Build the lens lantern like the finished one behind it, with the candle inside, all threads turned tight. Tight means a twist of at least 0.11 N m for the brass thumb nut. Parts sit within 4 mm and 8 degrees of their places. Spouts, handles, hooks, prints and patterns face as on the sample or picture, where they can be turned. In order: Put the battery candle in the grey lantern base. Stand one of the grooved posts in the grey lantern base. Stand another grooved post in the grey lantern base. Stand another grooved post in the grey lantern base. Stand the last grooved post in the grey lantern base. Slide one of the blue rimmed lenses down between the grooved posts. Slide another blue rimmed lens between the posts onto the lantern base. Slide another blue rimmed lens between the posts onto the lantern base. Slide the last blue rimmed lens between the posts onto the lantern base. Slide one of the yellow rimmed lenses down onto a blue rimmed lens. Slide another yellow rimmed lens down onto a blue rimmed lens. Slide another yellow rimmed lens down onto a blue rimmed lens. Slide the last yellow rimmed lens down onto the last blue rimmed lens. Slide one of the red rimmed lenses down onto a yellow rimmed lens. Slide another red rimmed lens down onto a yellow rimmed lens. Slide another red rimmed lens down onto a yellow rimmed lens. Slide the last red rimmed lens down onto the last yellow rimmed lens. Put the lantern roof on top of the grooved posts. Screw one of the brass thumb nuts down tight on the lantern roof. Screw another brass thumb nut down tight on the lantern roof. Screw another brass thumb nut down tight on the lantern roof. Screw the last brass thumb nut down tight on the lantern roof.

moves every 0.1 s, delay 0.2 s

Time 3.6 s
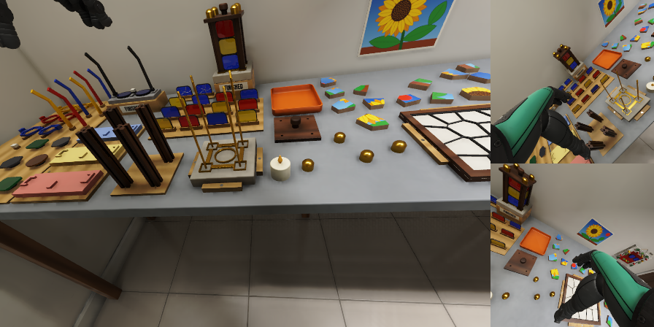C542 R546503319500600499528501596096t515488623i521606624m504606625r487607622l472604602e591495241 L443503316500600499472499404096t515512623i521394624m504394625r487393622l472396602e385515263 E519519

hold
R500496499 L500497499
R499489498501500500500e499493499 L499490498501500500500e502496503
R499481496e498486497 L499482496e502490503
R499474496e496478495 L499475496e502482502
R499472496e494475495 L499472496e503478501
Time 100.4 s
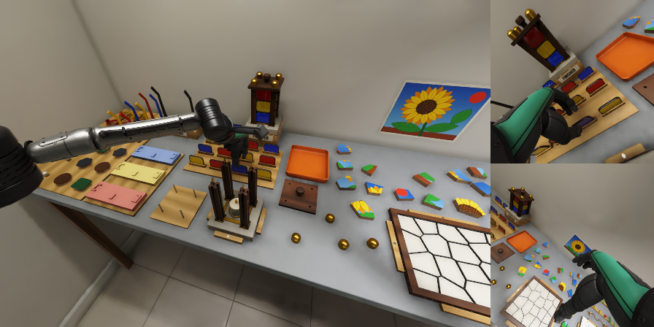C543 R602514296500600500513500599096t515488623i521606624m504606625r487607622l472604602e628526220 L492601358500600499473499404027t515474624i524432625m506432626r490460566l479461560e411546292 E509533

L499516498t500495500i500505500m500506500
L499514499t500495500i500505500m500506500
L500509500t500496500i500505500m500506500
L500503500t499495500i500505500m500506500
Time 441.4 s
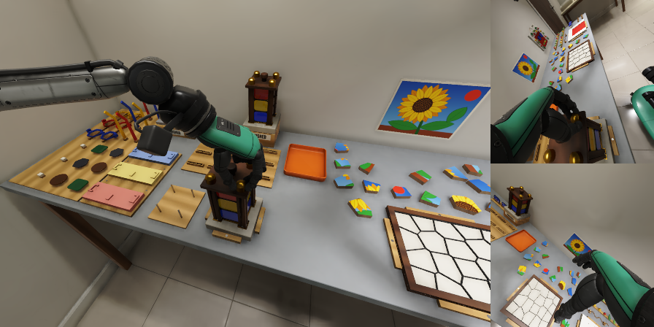C543 R602514296500600500513500599096t515488623i521606624m504606625r487607622l472604602e628526220 L496573309500600499400499491012t518468624i524440625m505442624r491460560l479460554e394524278 E509533

Lt497474490l500499498
L502499499500505500500t496475490i498512496m500507496r499499498
L502499499500512500500t496476491i498511496r499499499l500499499
L502499499500518500500t495476491m500507497l500499499
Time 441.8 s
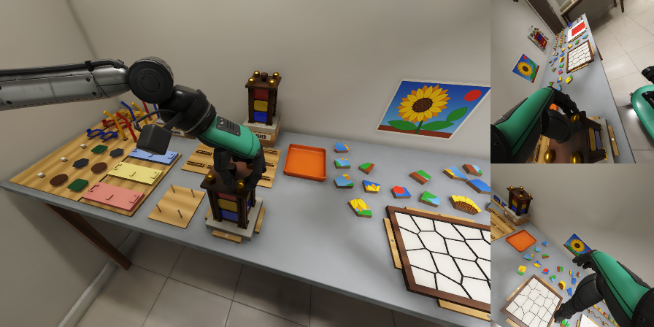C543 R602514296500600500513500599096t515488623i521606624m504606625r487607622l472604602e628526220 L496573309500600499400500493013t518468624i524440625m506441624r490459557l479459552e395524278 E509533

L502499500500521500500r500499499
L502499500500521500500r500499499
L502499500500518500500r500498499
L501499499500513500500
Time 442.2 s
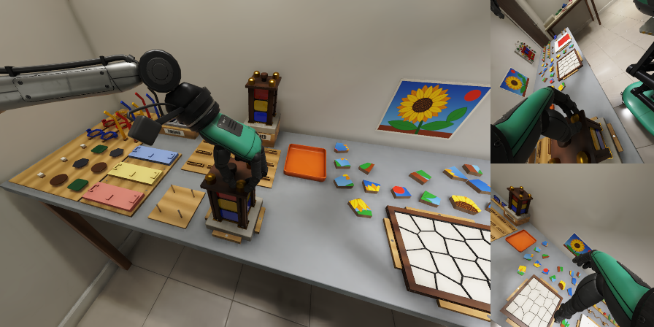C543 R602514296500600500513500599096t515488623i521606624m504606625r487607622l472604602e628526220 L496573309500600499402500519013t517468625i524440625m506441624r490458556l478458551e398526281 E509533

hold
Lt495476491i498510496m500506497
hold
hold
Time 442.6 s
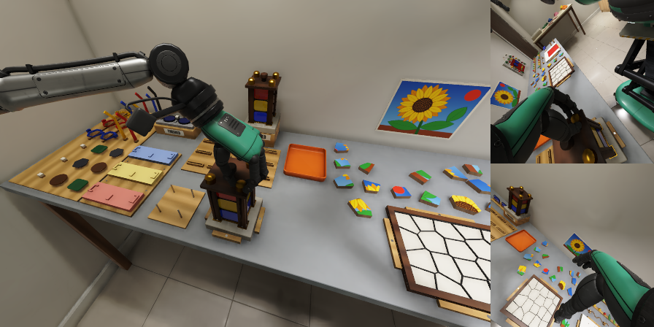C543 R602514296500600500513500599096t515488623i521606624m504606625r487607622l472604602e628526220 L496573309500600499405500530013t516468624i524440625m506441624r490457556l478458551e399527283 E509533

Lt497488497i499505499m500503499
Lt501500500i500501500m500501500
Lt500501500i500499500m500499500
Lt500501500i500498500m500498500
Lt499501500i500498500m500497500
Lt499501499i500497500m500497500
Lt499507499i500492500m500491500r500502504l500501503
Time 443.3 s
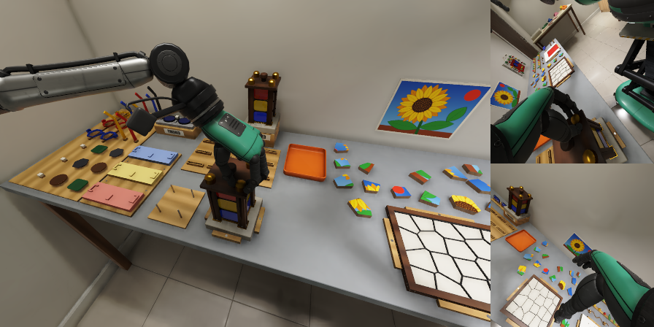C543 R602514296500600500513500599096t515488623i521606624m504606625r487607622l472604602e628526220 L496573309500600499405500530019t517472625i524438625m506439625r490457556l478458551e399527283 E509533

Lt499513499i500487500m500486500r500501503
Lt499516500i500483500m500483501r500502507l501502506
Lt499513500i500486500m500485500r500501504l500501503
Lm500491500r500500504l500500503
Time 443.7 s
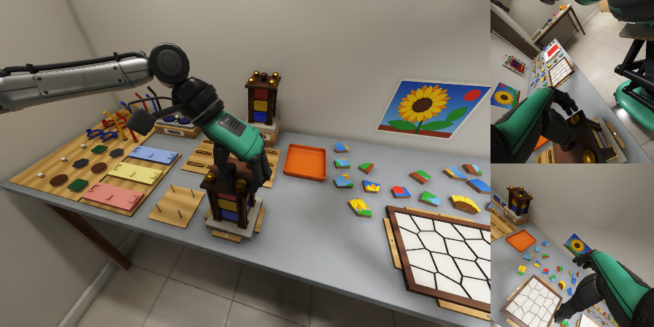C543 R602514296500600500513500599096t515488623i521606624m504606625r487607622l472604602e628526220 L496572309500600499405500530039t516481624i524427625m506427625r490458559l478459554e399527283 E509533

Lr500500502l500500502
Lt500501500r500500502
hold
L500494500r500500502l501500501e500494499
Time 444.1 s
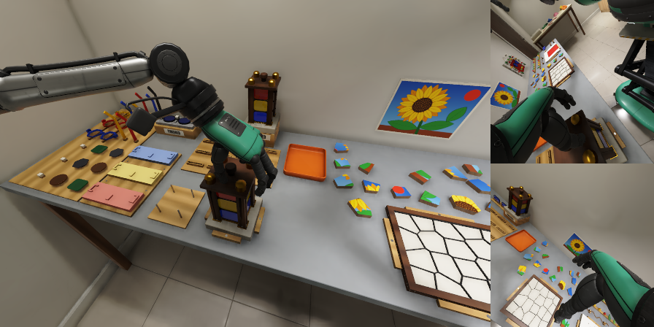C543 R602514296500600500513500599096t515488623i521606624m504606625r487607622l472604602e628526220 L496572309500600499405500530060t515491624i524416625m506416625r490459564l478460558e399527283 E509533

L500485500r500501501
L499478501500499500500r500501501
L495477501500496500500l500501501
L485478504500487500500
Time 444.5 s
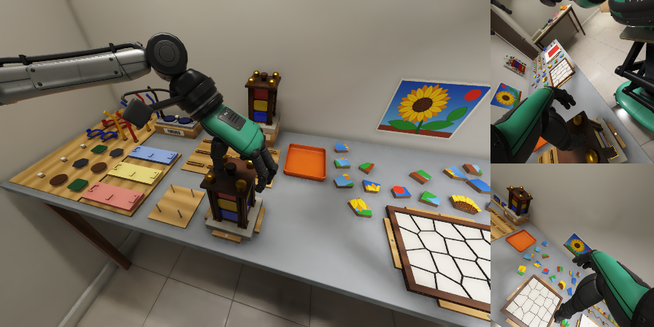C543 R602514296500600500513500599096t515488623i521606624m504606625r487607622l472604602e628526220 L496566309500600499404500529060t515491624i524416625m506416625r490460566l479460559e399525283 E509533

L471480507500476500500
L458481510500467500500
L449480511501463500500
L444480510501463500500
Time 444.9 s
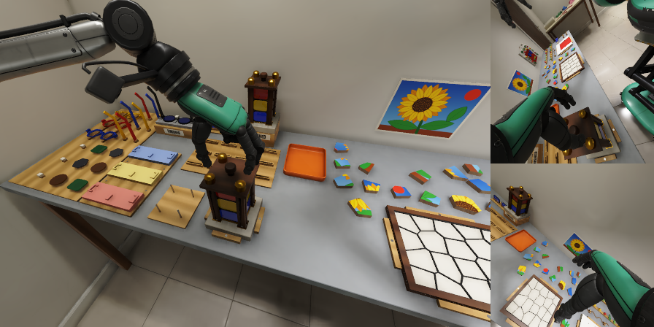C543 R602514296500600500513500599096t515488623i521606624m504606625r487607622l472604602e628526220 L486559311500600499400500501060t515491624i524416625m506416625r490460566l479461560e390524273 E509533

L443481509500464500500
L445483508500467500500
L449484507500471500500
L460491504500478501500
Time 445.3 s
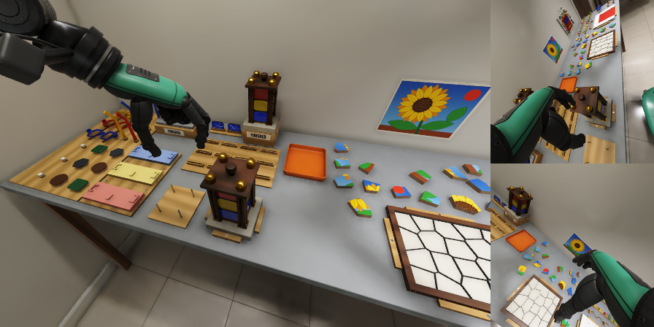C543 R602514296500600500513500599096t515488623i521606624m504606625r487607622l472604602e628526220 L461551315501600500415501447060t515491624i524416625m506416625r490460566l479461560e379529255 E509533

L474501502500486501500
L487506501500493501500
hold
hold
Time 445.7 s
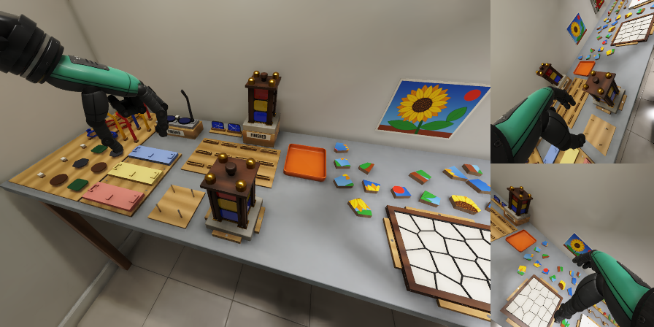C543 R602514296500600500513500599096t515488623i521606624m504606625r487607622l472604602e628526220 L451551316501600501426501433060t515491624i524416625m506416625r490460566l479461560e375533246 E509533

L500500500
L500500500
hold
hold
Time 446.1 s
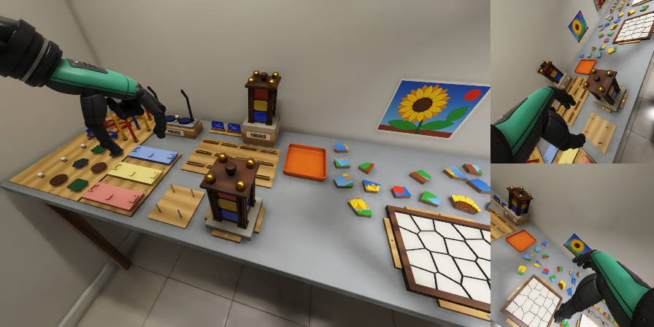C543 R602514296500600500513500599096t515488623i521606624m504606625r487607622l472604602e628526220 L451551316500600501426500433060t515491624i524416625m506416625r490460566l479461560e375533246 E509533

hold
hold
hold
hold
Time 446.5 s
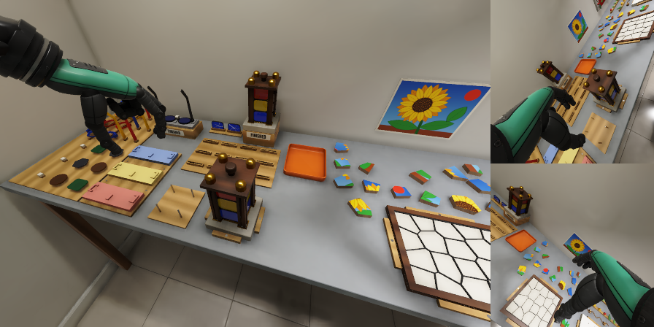C543 R602514296500600500513500599096t515488623i521606624m504606625r487607622l472604602e628526220 L451551316500600500426500433060t515491624i524416625m506416625r490460566l479461560e375533246 E509533

hold
hold
hold
hold
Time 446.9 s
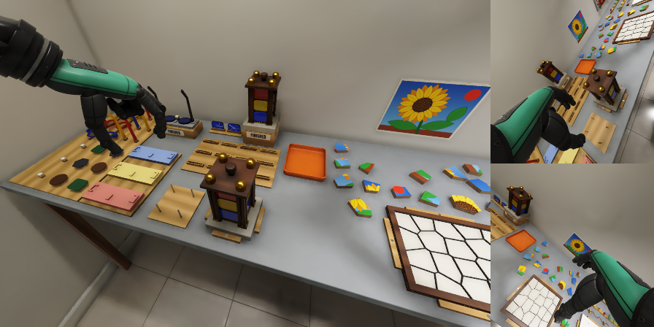C543 R602514296500600500513500599096t515488623i521606624m504606625r487607622l472604602e628526220 L451551316500600500426500433060t515491624i524416625m506416625r490460566l479461560e375533246 E509533

done
